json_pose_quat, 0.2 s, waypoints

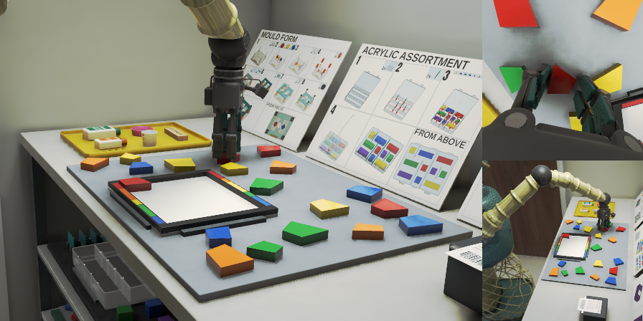R 855 68 897, 0 0 -100, -77 -64 0, 53. Base. Camera -28 -915 1236, 66 70 -27, 73 -68 3
{"arm": {"position": [0.855, 0.068, 0.897], "rotation": [0.001, 0.905, -0.426, 0.002], "gripper": 0.053}, "base": [0.000, 0.000, 0.000]}

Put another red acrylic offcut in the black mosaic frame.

{"arm": {"position": [0.855, 0.069, 0.891], "rotation": [0.000, 0.905, -0.426, 0.003]}}
